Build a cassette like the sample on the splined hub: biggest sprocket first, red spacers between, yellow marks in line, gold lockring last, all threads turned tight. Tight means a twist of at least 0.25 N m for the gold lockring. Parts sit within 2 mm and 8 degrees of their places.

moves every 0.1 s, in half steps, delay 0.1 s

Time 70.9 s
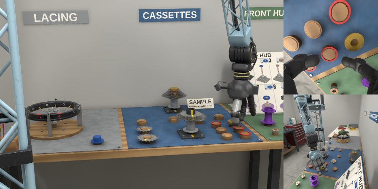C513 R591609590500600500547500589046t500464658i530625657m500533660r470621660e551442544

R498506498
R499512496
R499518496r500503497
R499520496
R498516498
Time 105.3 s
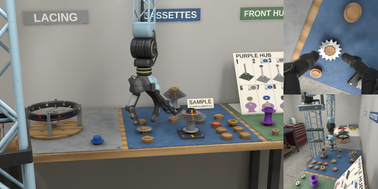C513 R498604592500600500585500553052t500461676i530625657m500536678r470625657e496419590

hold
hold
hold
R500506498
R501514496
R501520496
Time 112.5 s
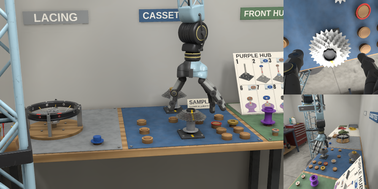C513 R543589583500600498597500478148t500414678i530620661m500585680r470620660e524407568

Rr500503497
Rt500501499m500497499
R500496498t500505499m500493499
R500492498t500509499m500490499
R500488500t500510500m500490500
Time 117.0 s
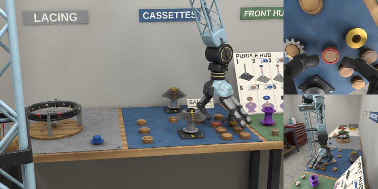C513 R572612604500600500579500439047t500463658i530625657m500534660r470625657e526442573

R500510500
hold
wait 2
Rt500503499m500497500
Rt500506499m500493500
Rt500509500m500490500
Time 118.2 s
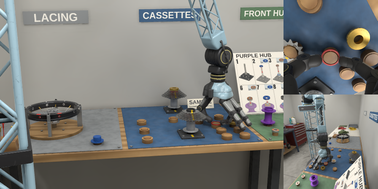C513 R572614604500600500579500439034t500469658i530624657m500527660r470624658e526443573

Ri500493506r500492506
Rt500507497i500492506m500489496r500492506
Ri500492506r500492506
Ri500492506r500492505
Ri500492505r500492505
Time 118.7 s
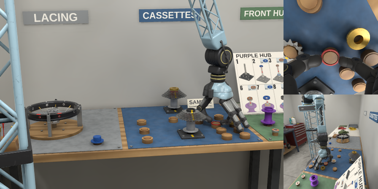C513 R572614604500600500579500439034t500469658i530613667m500527660r470613666e526443573

R500494500i500492505r500492505
R500484500i500493504r500492505
R496466497i500493504r500492505
R487448492r500492504
R472440478500498500500
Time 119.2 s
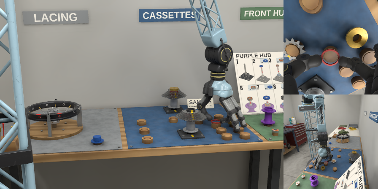C513 R571610604500600500579500439034t500469658i530603673m500527660r470601673e526440573

R452438463500496500500i500497501
R438440452500494500500r500498501
R430440448500494500500i500498501
R428446448498494502500i500496501
R430454450498494502500
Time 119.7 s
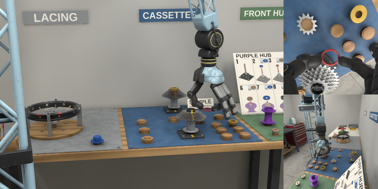C513 R557593593501600501582500442034t500469658i530598675m500527660r470595676e523414571

R435470455498494502500
R447486459500496502500
R461502470500498502500
R477512483500498502500
R489514492
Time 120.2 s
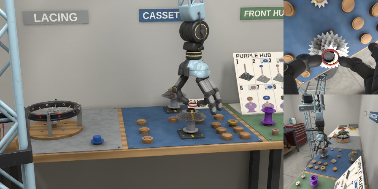C513 R544588584501600501584500445034t500469658i530594676m500527660r470595676e523406568

hold
hold
hold
hold
R500502500
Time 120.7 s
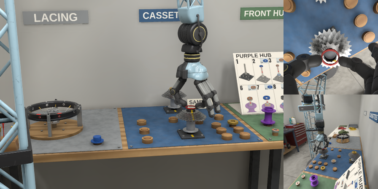C513 R542590583500600500584500446034t500469658i530594676m500527660r470595676e524408568

R500504498
R500506498
R500508498
R500506498
R500504498
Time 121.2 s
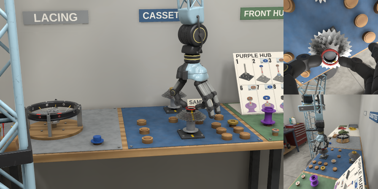C513 R542591583500600500584500446034t500469658i530594676m500527660r470595676e524409569

R500502500
R498504500
hold
hold
hold
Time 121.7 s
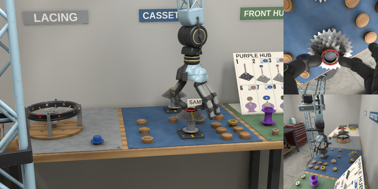C513 R542592583500600500584500446034t500469658i530594676m500527660r470595676e524410569

R500502500
R500506498
R500508498
R500506498
R500504498
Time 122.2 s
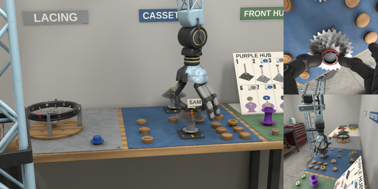C513 R542593583500600500584500446034t500469658i530594676m500527660r470595676e525411569

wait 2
R500500500t500504498m500495498
Rt500501500m500499500
Rt500499500m500501500
R500498498
R500490498t500498500m500502500
R500478500t500497500i500506498m500504500r500505497
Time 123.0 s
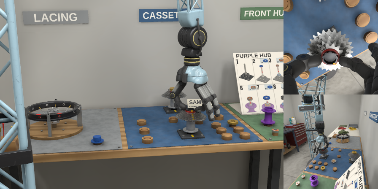C513 R542593582500600500584500446035t500468658i530594676m500527660r470595676e524411569

R500464500t500494500i500513494m500506500r500513493
R500456500t500496500i500517491r500517491
R502462500i500516490r500516490
R500474500i500516489m500502500r500515489
R500488500i500513490r500511491
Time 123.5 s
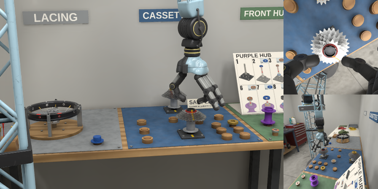C513 R542584582500600500584500446046t500464658i530612667m500533660r470613667e522403568

R500496500i500509493r500509492
Ri500505496r500506495
hold
Ri500501499
Rt500494507m500507507
Rt500477517m500524516
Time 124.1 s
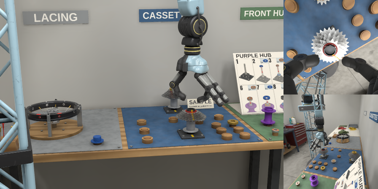C513 R542583583500600500584500446047t500464658i530624658m500534660r470625657e522402567

Rt500457519m500543518
Rt500456512i500502498m500547510
Rt500464502
Rm500515499
Rt500491498i500503497
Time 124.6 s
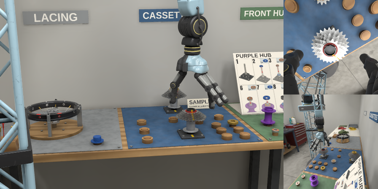C513 R542583583500600500584500446152t500413677i530623659m500588678r470625657e522402567

hold
Rt500501500i500502498m500498500
R500500502t500505500m500494500
R501500504500498500500t500508500m500491500
R503502507500496500500t500510500m500490500
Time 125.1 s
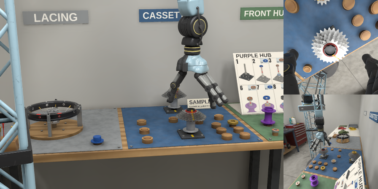C513 R542583583500600500584500446148t500413677i530622660m500584679r470625657e522402568

R504502509500494500500t500510499m500490499
R504504513500492500500t500509499m500490499
R505504515500492500500t500507499m500490499
R507506520500490500500t500506500m500490500
R508506522500488500500t500506500m500489500
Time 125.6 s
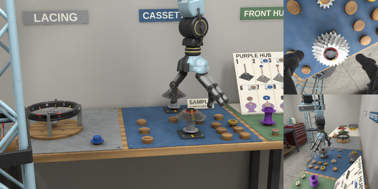C513 R544585587500600500588500452120t500425676i530622660m500568678r470625657e521404569

R510508524500486500500t500507500m500489501
R511510527500486498500t500508499m500488500
R511514529500484500500t500508500m500488500
R512516533500482500500t500508500m500488500
R512518533500482500500t500509500m500489500
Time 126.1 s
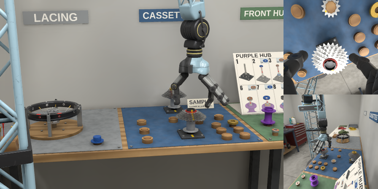C513 R547588594500600500594500465092t500435676i530622660m500551678r470625657e520409572

R512518533500482500500t500509500m500489500
R512518533502484498500t500510500m500488500e507526503
R512518533502482498500t500510500m500488500
R513520531500482500500t500509500m500495500
R512518533500482500500t500510500m500495500
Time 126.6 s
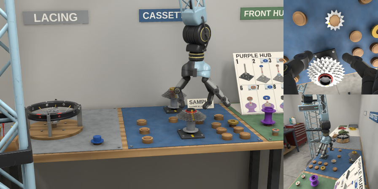C513 R550593602500600500598500481064t500448676i530622660m500535678r470625657e520416574

R512518535500484500500t500511500m500498500
R513518531500482500500t500512500
R513518531502482500500t500503500m500499500
R513516529502484498500t500502499i500502498m500494499r500498502
R511516527500486498500t500502500i500503497m500499500r500500501
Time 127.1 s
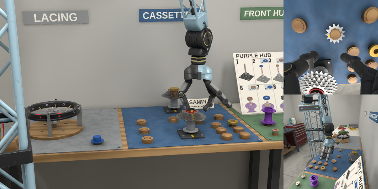C513 R553597610499600500600501495051t500459676i530622660m500533678r470625657e521422575

R509514528500486500500t500505500
R508514524500488500500
R510512520502488500500t500501500m500501500
R507512518500490500500t500503499i500502498m500495499r500499500
R505512515500492500500t500502500i500505496m500501500r500501499
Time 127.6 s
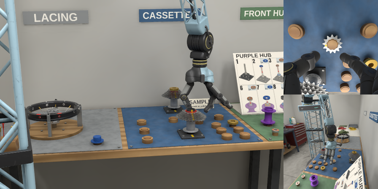C513 R556601617500600500600500507045t500462676i530621661m500532678r470623659e521430576

R504512513500494498500r500503497
R504510509502494498500r500503497
R503510507i500501499r500504496
R501508504500498500500r500504496
R502506502
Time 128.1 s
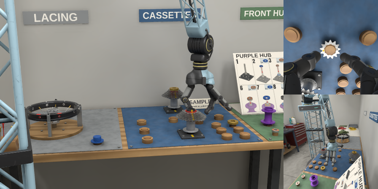C513 R556604620500600500599500512045t500464676i530625657m500533678r470621660e521434577

R500504502500498500500
hold
hold
hold
hold
R500506498
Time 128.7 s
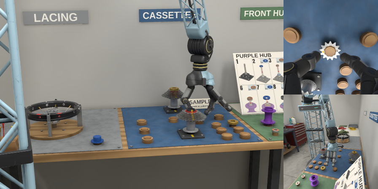C513 R556605620500600500599500513045t500464676i530625657m500533678r470622660e521434577

R500512498
R500518498
R500518500
R500516498
R500510500
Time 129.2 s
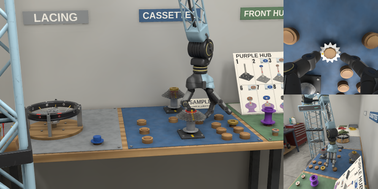C513 R556608620500600500599500513045t500464676i530625657m500533678r470622660e521437577

R500504500
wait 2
Rt500503500m500497500r500503497
Rt500507500m500493500
Rt500510500m500490500
Rt500512500m500489500
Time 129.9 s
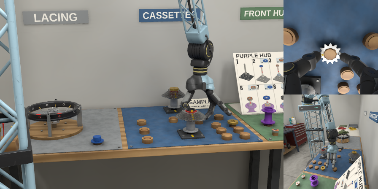C513 R556609620500600500599500513039t500467676i530625657m500530678r470621660e521438577

Rt500505499i500498502m500492498r500503497
Rt500508497i500494505m500487495r500499500
Rt500511495i500493506m500481492r500495504
Ri500493506m500481493r500494505
Ri500492506r500495504
